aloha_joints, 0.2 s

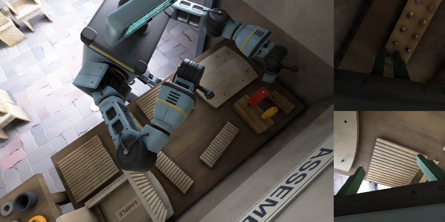R joints 142 42 -86 123 -69 96 -98, 403 -156 200, 0 0 -100, 0 -100 0, 110. L joints 119 3 -84 26 80 -68 10, 778 127 44, 34 -9 -94, -24 -97 1, 18. Torso joints 304. Base. Camera 461 -452 880, -17 29 -94, 93 35 -6
[2.074, 0.048, -1.471, 0.449, 1.399, -1.180, 0.172, 0.16, 2.483, 0.738, -1.503, 2.141, -1.212, 1.678, -1.711, 1.00, 0.304, 0.000, 0.000, 0.000]

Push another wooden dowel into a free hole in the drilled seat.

[2.076, 0.025, -1.466, 0.403, 1.405, -1.187, 0.146, 0.00, 2.483, 0.738, -1.503, 2.141, -1.212, 1.678, -1.711, 1.00, 0.304, 0.000, 0.000, 0.000]
